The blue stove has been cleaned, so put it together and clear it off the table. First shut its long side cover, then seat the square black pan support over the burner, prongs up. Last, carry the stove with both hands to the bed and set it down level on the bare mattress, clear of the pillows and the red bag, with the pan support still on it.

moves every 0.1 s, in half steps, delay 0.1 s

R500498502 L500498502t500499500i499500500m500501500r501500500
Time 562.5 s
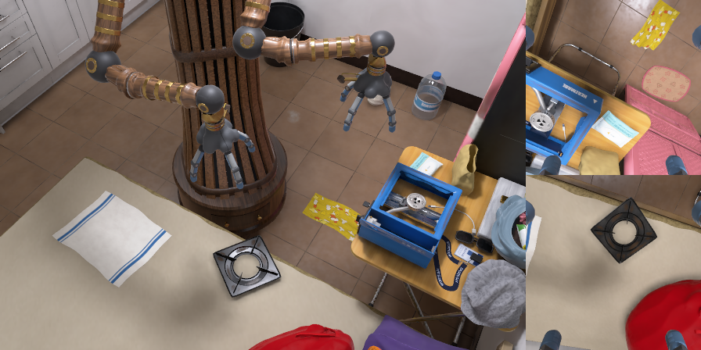C553 R468816504506600499552496415196t500390679i609500679m500609679r391500679e375758557 L594814558500600493432505573195t500610679i610500679m500390679r390500679e491749575

R488490498498502500500 L499496490498496500500t500494500i494500500m500506500r506500500
R469478493494506501500 L498492469494492497500t500488500i488500500m500512500r512500500
R449464491490508501500 L495486449493488495500t500489500i488500500m500512500r512500500
R435456487488510500500 L493482434491484495500t500491500i489500500m500511500r511500500
R426450483488510502500e449490517 L492480426489480494500t500494500i489500500m500511500r511500500
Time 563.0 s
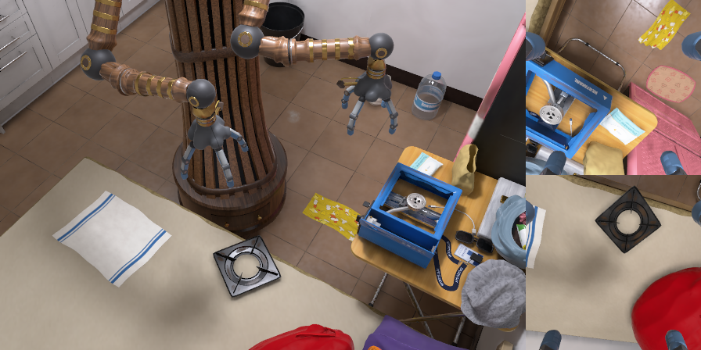C553 R458809501506599491547490412196t500390679i609500679m500609679r391500679e367758562 L593812547503599488426510566173t500597679i596500679m500404679r404500679e488745571

R420446482486512502500e445486516 L493480420487480494500t500495500i489500500m500511500r511500500
R418444482486514502500e447486521 L494478416487480494500t500495500i489500500m500511500r511500500
R416444480486514502500e450484523 L494478414487478494500t500493500i489500500m500511500r511500500
R420444480486512502500e452484521 L494478414487478492500t500492500i489500500m500511500r512500500
R420442480485512504500e452484521 L494480416485480492500t500491500i488500500m500512500r512500500
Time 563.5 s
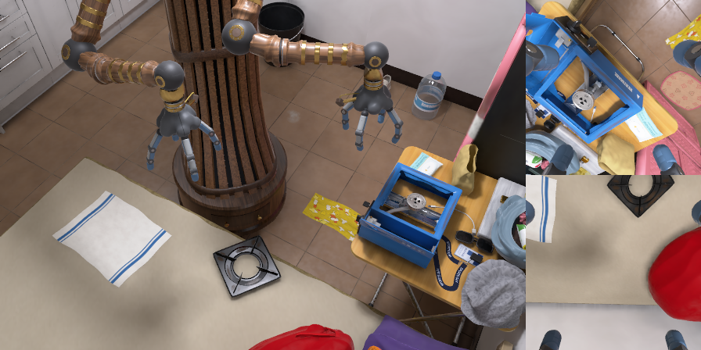C553 R435794494504597477537477410196t500390679i609500679m500609679r391500679e352754569 L592806523512597478415521548147t500587679i580500679m500420679r420500679e483735564

R418442480485514504500e454482522 L494478416485480492500t500491500i488500500m500512500r512500500
R418444482486514502500e456482524 L494478414487478494500t500491500i488500500m500512500r512500500
R418444482486514502500e458482524 L494480414487478494500t500491500i488500500m500512500r512500500
R420442480483514504500e460482523 L496480417487478492500t500491500i488500500m500512500r512500500
R420442480483512504500e462480523 L494478416485480492500t500491500i488500500m500512500r512500500
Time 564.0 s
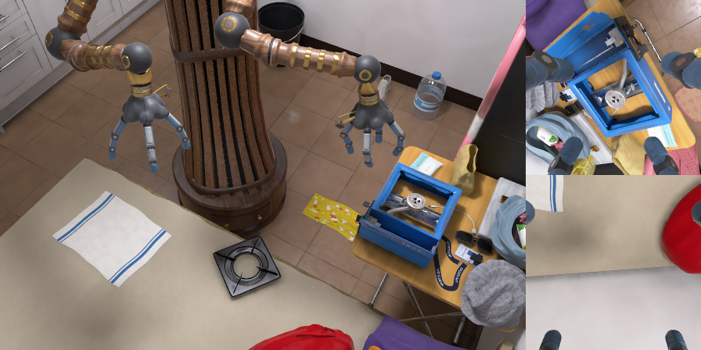C553 R414780488499593464526466410196t500390679i609500679m500609679r391500679e341750576 L590801501522593471409530528119t500574679i564500679m500436679r436500679e479727560

R420444482486512502500e464480525 L494478416485480492500t500489500i488500500m500512500r512500500
R420444482486514502500e466482523 L494478416487478492500t500488500i488500500m500512500r512500500
R418444480484514502500e468482524 L494478414487478494500t500488500i487500500m500513500r513500500
R420442480484514502500e470482524 L494480414485478494500t500487500i487500500m500513500r513500500
R420442480484514502500e473482522 L494480414485480492500t500487500i487500500m500513500r513500500
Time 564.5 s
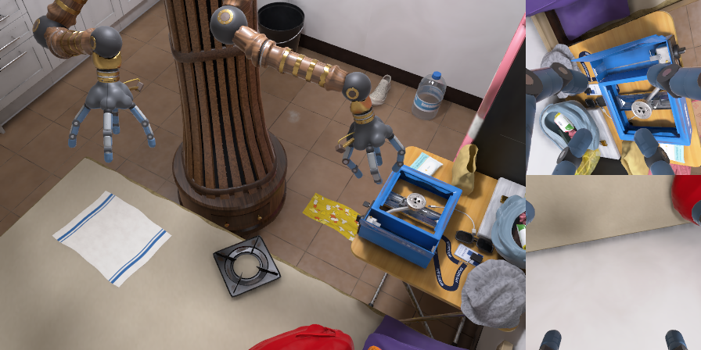C553 R391765482492587451516453413196t500390679i609500679m500609679r391500679e331745584 L589795476534588466408538505084t500558679i546500679m500454679r454500679e477719556

R420444480484514502500e475482523 L496480417487480492500t500487500i487500500m500513500r513500500
R422446483486512502500 L496480419487480494500t500487500i487500500m500513500r513500500
R429450486485512504500 L494482426487482494500t500487499i487500499m500513499r513500499
R441456487488510502500 L497484439489484494500t500487499i493500499m500507499r507500499
R455464489490508501500 L499488453493488495500t500487500i494500500m500506500r506500500
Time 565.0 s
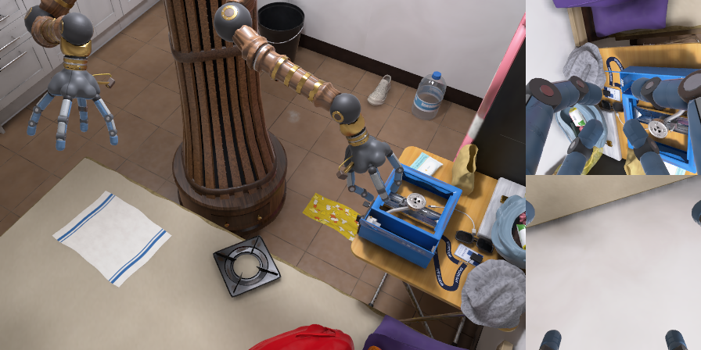C553 R368749476484579441506441419196t500390679i609500679m500609679r391500679e323740592 L587789452547581464412543481042t500535679i527500679m500473679r474500679e482713550

R467474493492506501500 L499492465494492497500t500489500i497500500m500503500r503500500e520494489
R480484497 L501496480494494499500t500499499i493500498m500507498r507500498e513494492
R492492501498502502500 L501496494t500493495i484500492m500516492r516500492
Lt500498500i497500499m500502499r502500499
Lt500492498i494500497m500506497r506500497
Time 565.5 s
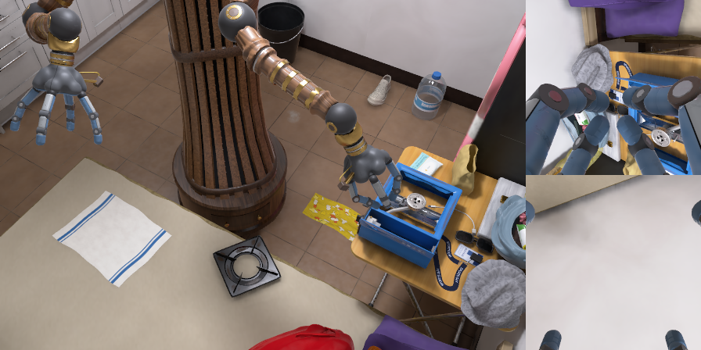C553 R363746474482577439504438421196t500390679i609500679m500609679r391500679e322740593 L587788446550579464413543475021t500525676i516500675m500484675r484500675e484711549

Lt500491497i492500495m500508495r508500495
Lt500490495i489500493m500512493r511500493
R504496503 Lt500504504i510500505m500491505r490500505
R505496505 L503498507t500508505
Li512499506r488499506
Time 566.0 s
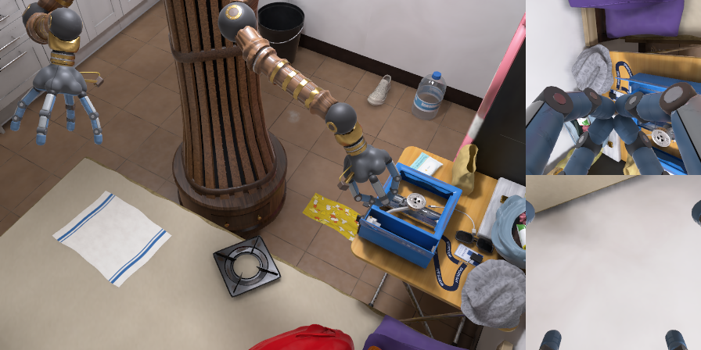C553 R363746474482577439504438422196t500390679i609500679m500609679r391500679e322740593 L587788446550579463413543475014t500519676i515501675m500485675r485501675e484712549

hold
R501496504
Lm500499500
hold
R502504502 L501504504
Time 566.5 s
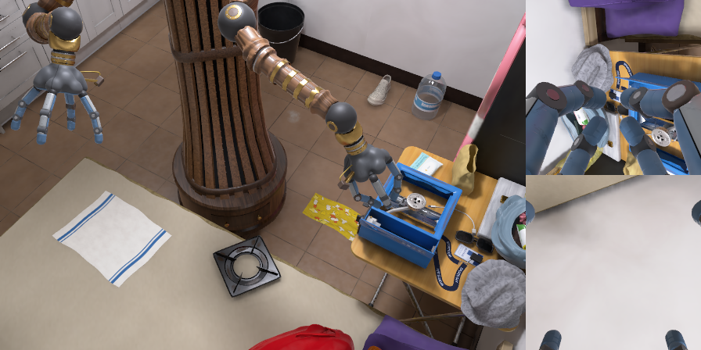C553 R363745474482577438504438422196t500390679i609500679m500609679r391500679e322740593 L587788447550579463413543475027t500524679i524500679m500477679r476500679e484712549

R502514502e497510495 L501516504e506518499
R503526505e495524495 L501528504e506532499
R503536505e499536496 L502536502e506540499
R502544502e504542501 L502542502e508544499
R502544502e504542501 L502544502e508544499
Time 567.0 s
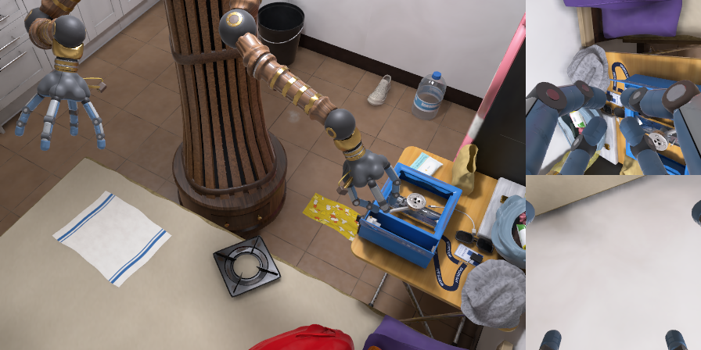C553 R363753474482577439504438422196t500390679i609500679m500609679r391500679e322745593 L587795447550579464413543475027t500524679i524500679m500476679r476500679e484717549

R501538504e503540496 L501540504e506540499
R501536504e501538496 L501536504e505538497
R501536504e501538496 L501538504e507540497
R502536502e501538494 L502536502e507540497
R502536502e501538494 L502536502e507540497
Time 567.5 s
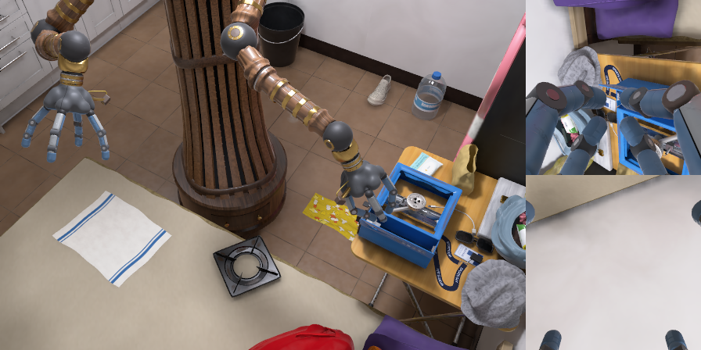C553 R363764474482577438504438422196t500390679i609500679m500609679r391500679e322756594 L587807447550579464413543475027t500524679i524500679m500476679r476500679e484729549

R504536503e499538494 L502536502e505540497
R503536505e499540494 L501538504e504542499
R501540504e501542496 L501542504e506544499
R502540502e500542498 L502542502e506544499
R502538502e501540496 L502538502e506542499
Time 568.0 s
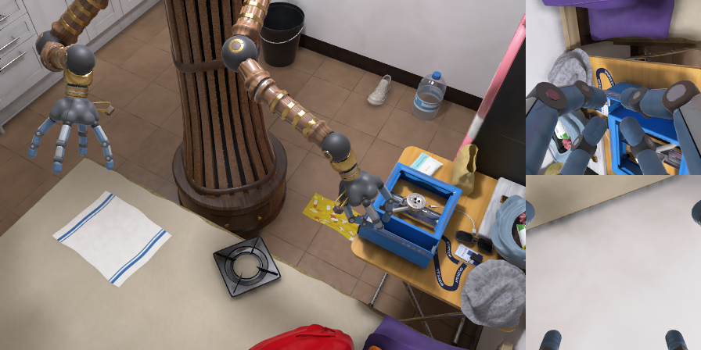C553 R363776474482577438504438422196t500390679i609500679m500609679r391500679e322767594 L587818447550579464413543475027t500524679i524500679m500476679r476500679e484740549

R502536502e501538494 L502534502e504538499
R502536502e501538496 L501536504e504538499
R501534504e501536496 L501536504e504538499
R501534504e501536496 L502536502e506538499
R502532502e499536494 L502534502e505538497
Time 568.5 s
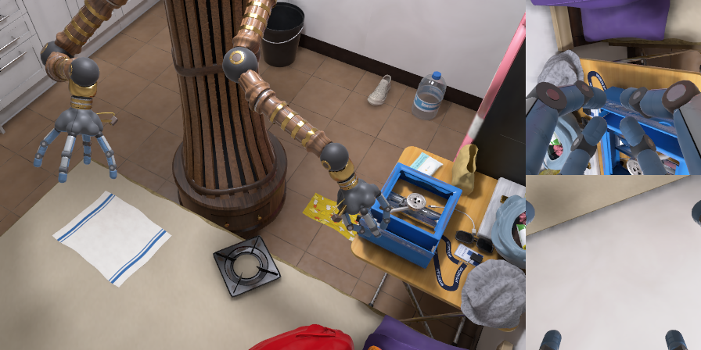C553 R363787474482577438504438422196t500390679i609500679m500609679r391500679e322780594 L587830447550579463413543475027t500524679i524500679m500476679r476500679e485753549

R502528502e497534490 L501528504e503536496
R502516502e495524489 L502516502e501526496
L502504502
hold
R501498504
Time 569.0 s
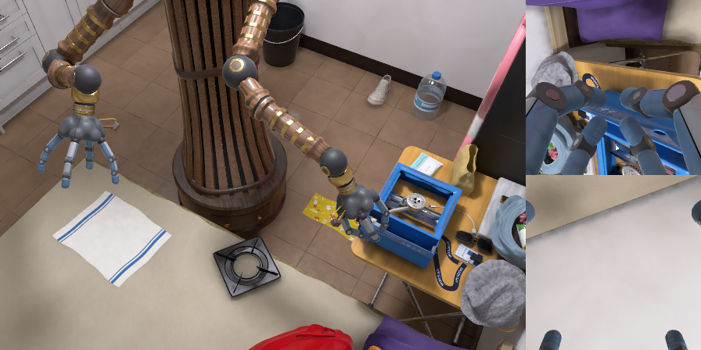C553 R363791474482577439504438422196t500390679i609500679m500609679r391500679e322785593 L587834447550579463413543475027t500524679i524500679m500476679r476500679e484758549

hold
hold
L502512502
L502526502
L503536505
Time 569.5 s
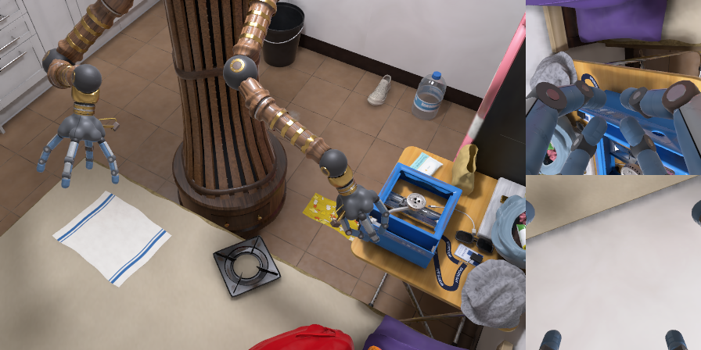C553 R363792474482577439504438422196t500390679i609500679m500609679r391500679e322785593 L587836447550579464413543475027t500524679i524500679m500476679r476500679e484758549

L503540505
L505546507500500500500
L508548511e522520503
L513542522
L516534533
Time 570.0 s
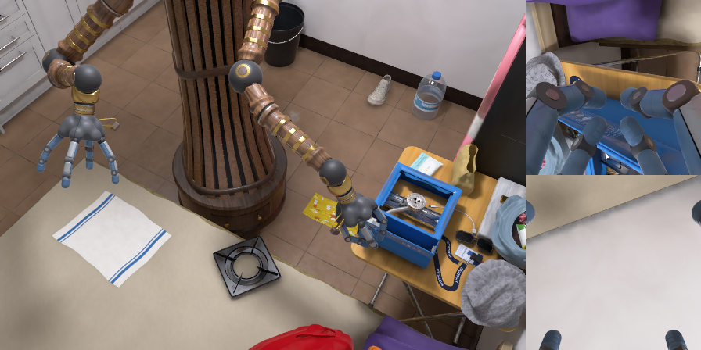C553 R363792474482577439504438422196t500390679i609500679m500609679r391500679e322785593 L589848448550579464413544475027t500524679i524500679m500476679r476500679e488764550

L520522541
L525510548500500500500
L525498548
L525490548
L528486546e492500503
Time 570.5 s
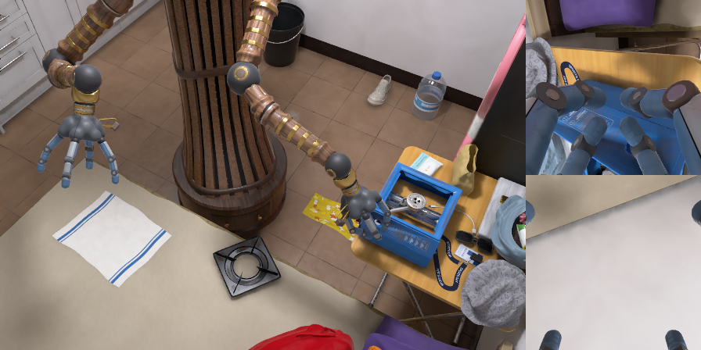C553 R363792474482577439504438422196t500390679i609500679m500609679r391500679e322785593 L595852460550579464413544476027t500524679i524500679m500476679r476500679e486769554

L530488547
L530498545
L528510544
L525520540
L520526531
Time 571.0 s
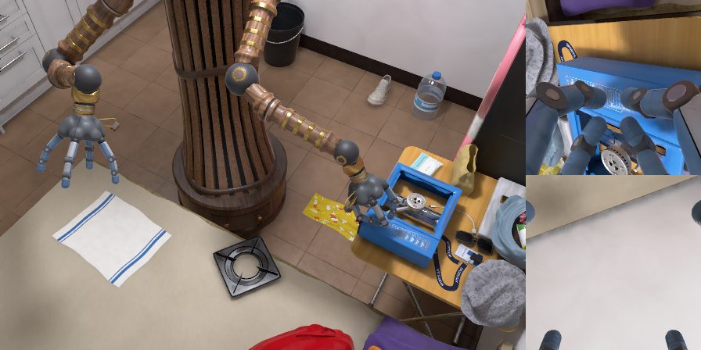C553 R363792474482577439504438422196t500390679i609500679m500609679r391500679e322785593 L602852471550579464413544476027t500524679i524500679m500476679r476500679e485772556

L513526522
L510526516
L506520511
L505514509
L503506507
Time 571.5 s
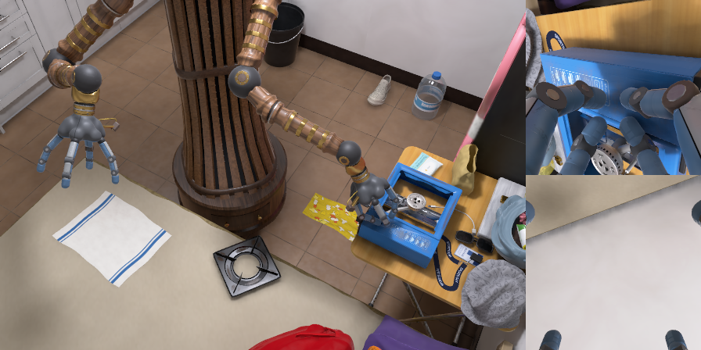C553 R363792474482577439504438422196t500390679i609500679m500609679r391500679e322785593 L605859476550579464413544476027t500524679i524500679m500476679r476500679e487777559

hold
hold
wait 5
L493476503500500502500
L483454504499500506500e479472489
L469440506499500510500e467460487
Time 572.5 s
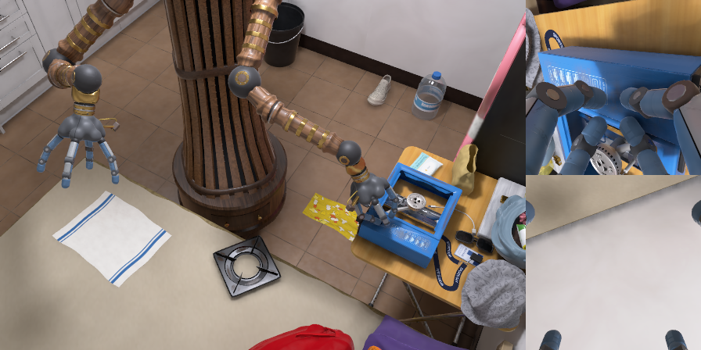C553 R363792474482577439504438422196t500390679i609500679m500609679r391500679e322785593 L604857476549579464413543476027t500524679i524500679m500476679r476500679e486776559

L454438510498498512500e459458490
L435448513498498516500e450458497
L419464517497498520500e445458502
L409476517497498522500e445460506
L407482517497498524500e446460508
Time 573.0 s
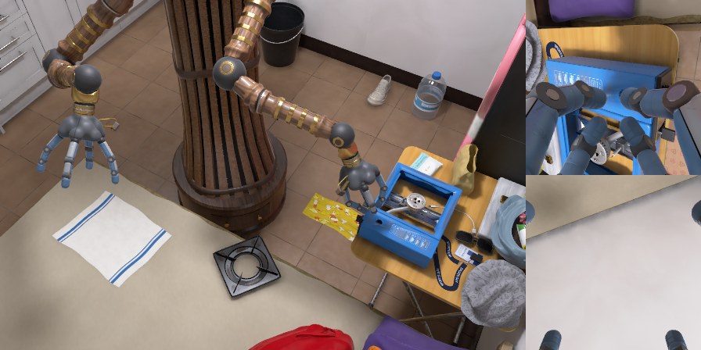C553 R363792474482577439504438422196t500390679i609500679m500609679r391500679e322785593 L589843479539584462409531474027t500524679i524500679m500476679r476500679e473766558

L404488519497498524500e448462513
L404490519497500522500e449464515
L404494519497500522500
L404498519497498522500
L404500519497498522500
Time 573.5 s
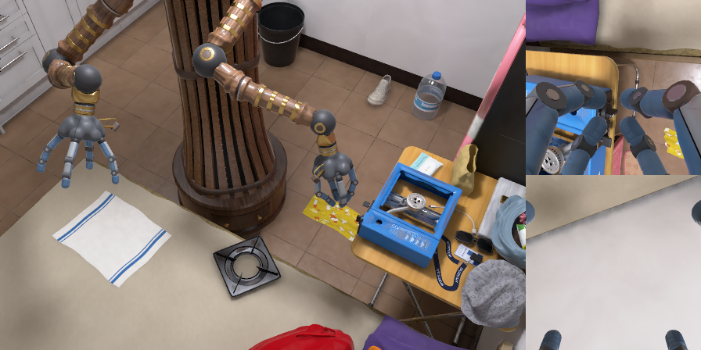C553 R363792474482577439504438422196t500390679i609500679m500609679r391500679e322785593 L562840483522588458405511472027t500524679i524500679m500476679r476500679e458757563

L404500519497498520500
L405500517497498520500e456462522
L404502519497500520500
L406502519499500520500
L405502517497500520500
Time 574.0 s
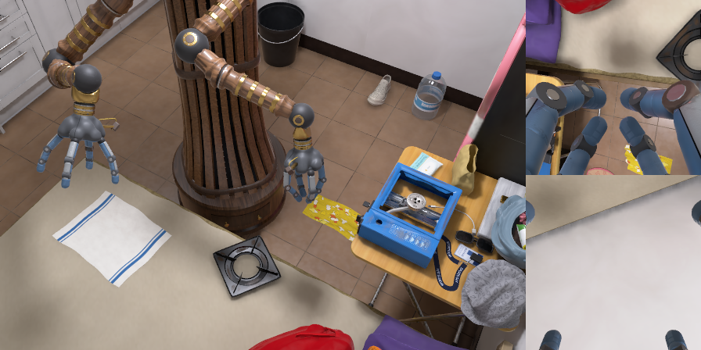C553 R363792474482577439504438422196t500390679i609500679m500609679r391500679e322785593 L532840488505589455405491471027t500524679i524500679m500476679r476500679e443747572

L404504519497498520500
L404504519497498520500
L409502517497500520500
L413502518497500520500
L423502515498500516500e477472521
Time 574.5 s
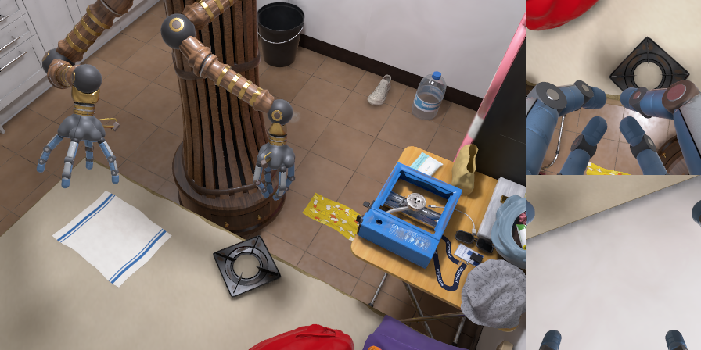C553 R363792474482577439504438422196t500390679i609500679m500609679r391500679e322785593 L507841491491588453408474470027t500524679i524500679m500476679r476500679e434741580

L435502513498500514500
L452500509498500512500
L467500507499500508500
L483498506
L495498503500500502500
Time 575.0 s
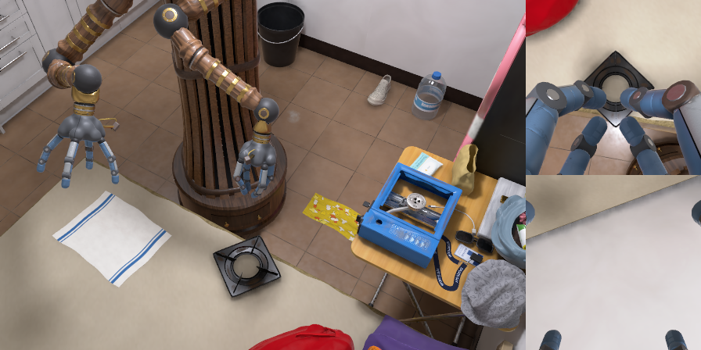C553 R363792474482577439504438422196t500390679i609500679m500609679r391500679e322785593 L490842494481585451412463470027t500524679i524500679m500476679r476500679e429736585

hold
hold
R502500502 L502502502
R502504502e500508500 L501506504e500510500
R502512502e500516500 L501514504e500518500
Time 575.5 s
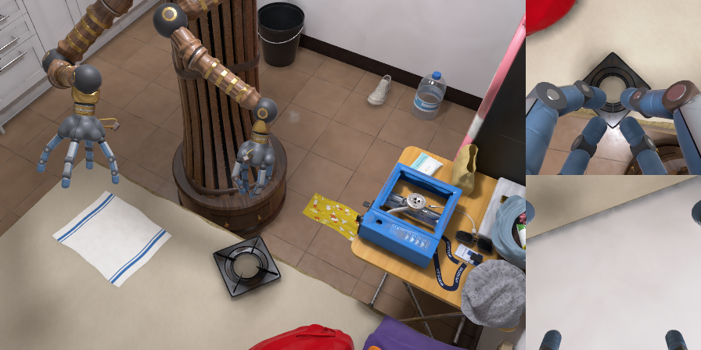C553 R363792474482577439504438422196t500390679i609500679m500609679r391500679e322785593 L490842494481585451412463470027t500524679i524500679m500476679r476500679e429736585

R502522502e500524500 L502522502e500524500
R502528502e500532500 L502530500e500530498
R502536502e500538500 L502536502e500538498
R502542502e502544502 L502542502e500542500
R501546504e503546505 L502546502e502546500
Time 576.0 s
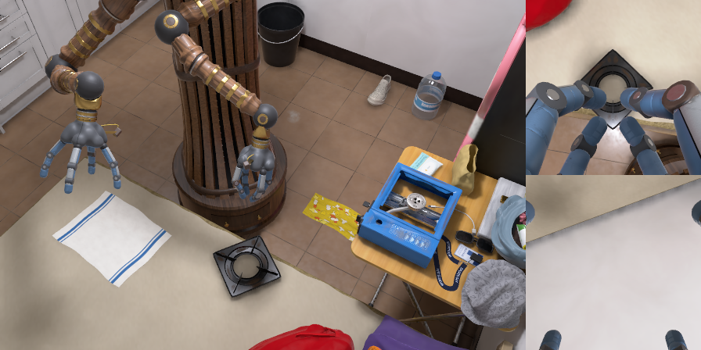C553 R363799474482577439504438422196t500390679i609500679m500609679r391500679e322793593 L490849494481585451412463470027t500524679i524500679m500476679r476500679e429744585

R501544504e501544504 L502544502e502544500
R502538502e500540500 L500540502e500540500
R502536502e500538498 L500538502e500538500
R504536503e500538500 L502538502e500538500
R504536503e500538500 L502536502e500536498
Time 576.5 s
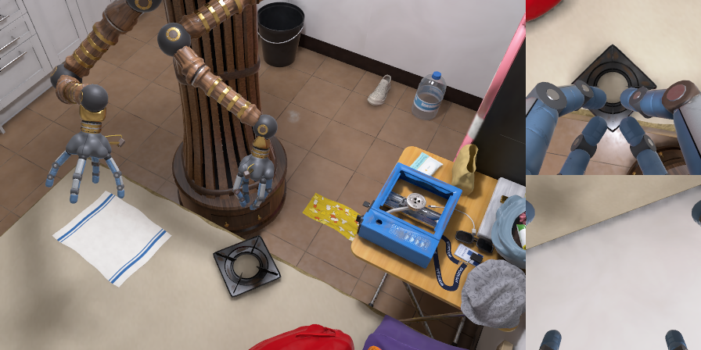C553 R363812474482577438504438422196t500390679i609500679m500609679r391500679e322804594 L490862494481585451412463470027t500524679i524500679m500476679r476500679e429756585

R502534502e498538498 L502534502e500536500
R502536502e500540500 L502536502e500540500
R502536502e500540500 L500536502e500538500
R502534502e500538500 L500536502e500538500
R501534504e500538500 L502536502e500538498
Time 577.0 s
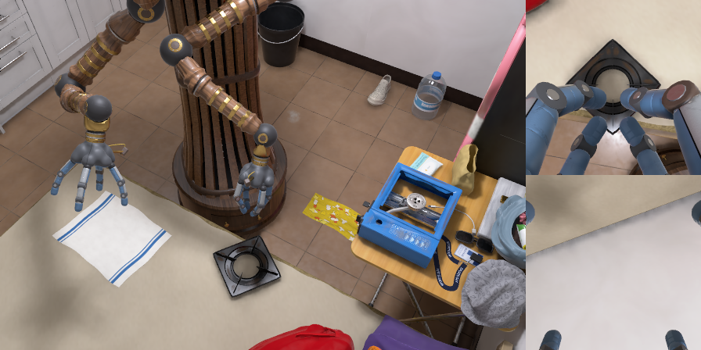C553 R363822474482577438504438422196t500390679i609500679m500609679r391500679e323815594 L490872494481585451412463470027t500524679i524500679m500476679r476500679e429766585

R501536504e500538500 L502536502e500538498
R502536502e498538500 L502536502e500538498
R502538502e500540500 L502540502e500540500
R502538502e500540500 L502538502e500540498
R502536502e500540498 L502536502e500538500
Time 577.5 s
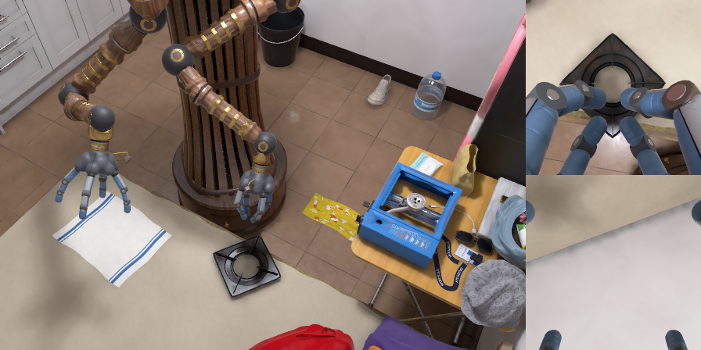C553 R363833475482577438504438422196t500390679i609500679m500609679r391500679e322826594 L490883494481585451412463470027t500524679i524500679m500476679r476500679e429777585

R502536502e500540500 L500538500e500540500
R502536502e500540500 L500538502e500540500
R500538502e500540500 L502538502e500540500
R502538502e500540500 L502538502e500540498
R502534502e500540498 L502536502e500538498
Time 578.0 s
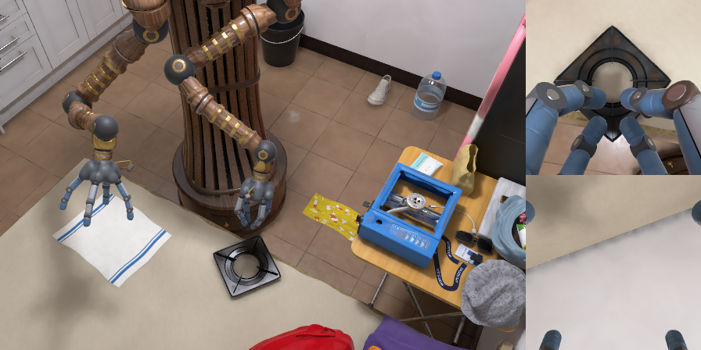C553 R363845474482577439504438422196t500390679i609500679m500609679r391500679e322839594 L490895494481585451412463470027t500524679i524500679m500476679r476500679e429790585

R502536502e500540498 L502538502e500538498
R502540502e500542500 L500540500e500542500
R502540502e500542500 L500540500e500542500
R502538502e500542500 L502540502e500540500
R502536502e500540500 L502538502e500540500
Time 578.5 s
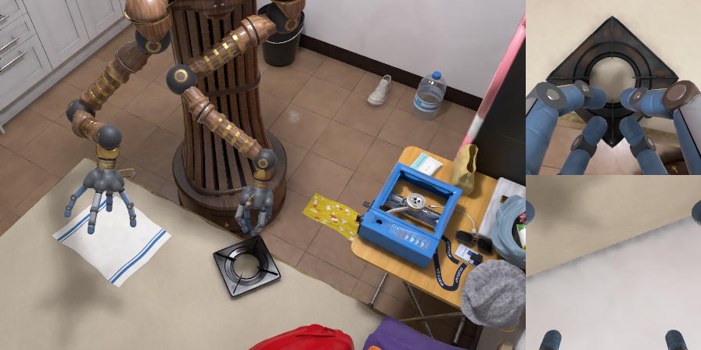C553 R363855474482577439504438422196t500390679i609500679m500609679r391500679e322848594 L490905494481585451412463470027t500524679i524500679m500476679r476500679e429799585

R502536502e500540500 L502538502e500540500
R502534502e498538498 L500534502e500538500
R500528502e497536495 L500530502e498534500
R500520502e497528493 L500520502e498526500
R502512502e499518496 L502512502e500516498
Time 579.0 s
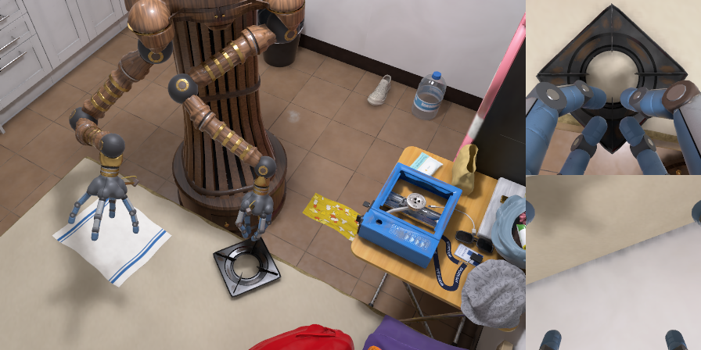C553 R363865475482577439504438422196t500390679i609500679m500609679r391500679e322859593 L490916494481585451412463470027t500524679i524500679m500476679r476500679e429810585

hold
hold
hold
hold
hold
E501499
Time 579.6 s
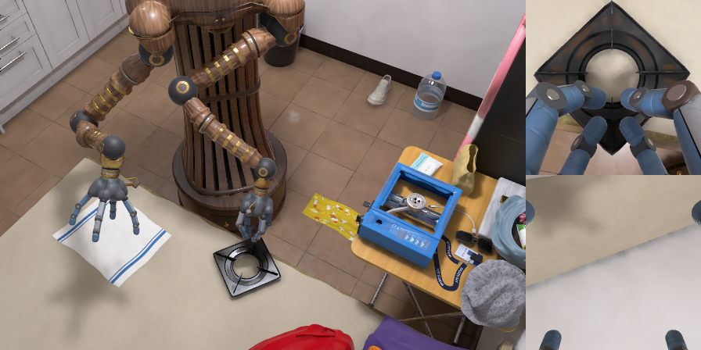C553 R363867475482577439504438422196t500390679i609500679m500609679r391500679e322861593 L490917494481585451412463470027t500524679i524500679m500476679r476500679e429811585

E513486
E533465
E547450
E543454
L502500500
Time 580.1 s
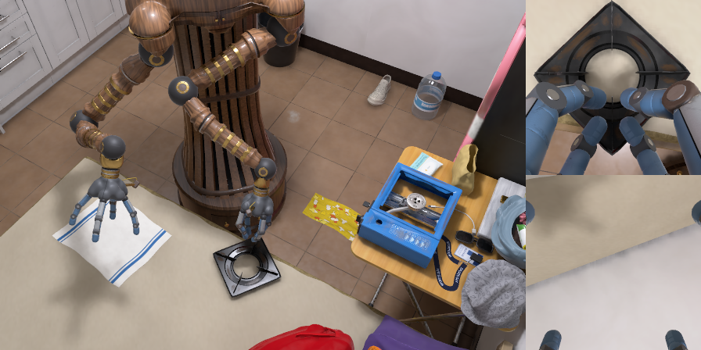C553 R363867475482577439504438422196t500390679i609500679m500609679r391500679e322861593 L490917494481585451412463470027t500524679i524500679m500476679r476500679e429811585

hold
hold
hold
hold
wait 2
L499514502
